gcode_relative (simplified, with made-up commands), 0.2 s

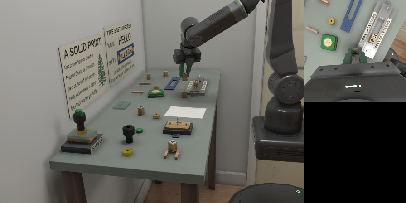R 473 -88 98, 18 -34 -92, -88 -47 -1, 19. Base. Camera 289 1219 441, 24 -91 -33, -97 -23 -6

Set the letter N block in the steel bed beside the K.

G91 G1 X-21.0 Y-48.2 Z-0.2 A-0.1 B0.0 C-12.7 S15.6
